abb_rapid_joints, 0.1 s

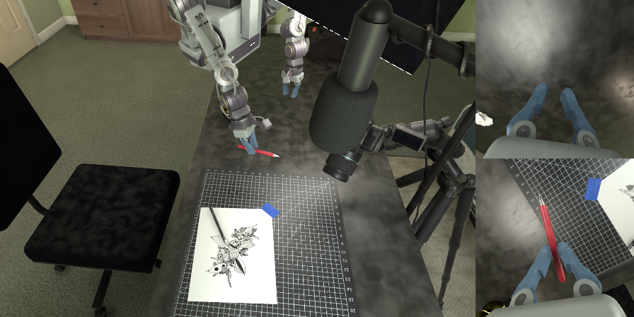R joints 164 29 -24 123 4 -14 -47, 352 -379 125, 33 6 -94, 17 -98 0, 9. L joints 136 -7 53 111 35 -29 -69, 301 0 105, 0 0 -100, -99 11 0, 19. Torso joints 472. Base. Camera 694 -1004 770, -38 61 -70, 84 54 0
T_ROB_R: MoveAbsJ [163.6,29.3,-24.5,123.2,4.1,-14.1,-47.1], vmax, fine, tool0;
T_ROB_R: g_MoveTo 8.6;
T_ROB_L: MoveAbsJ [135.9,-7.2,52.8,111.1,35.0,-29.0,-69.2], vmax, fine, tool0;
T_ROB_L: g_MoveTo 19.3;
Set_torso [472.3];
Set_base [0.0,0.0,0.0];

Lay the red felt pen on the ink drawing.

T_ROB_R: MoveAbsJ [163.8,29.3,-24.6,123.3,4.1,-14.1,-47.2], vmax, fine, tool0;
T_ROB_R: g_MoveTo 0.0;
T_ROB_L: MoveAbsJ [135.9,-7.2,52.8,111.1,35.0,-29.0,-69.1], vmax, fine, tool0;
Set_base [0.9,-0.4,0.6];
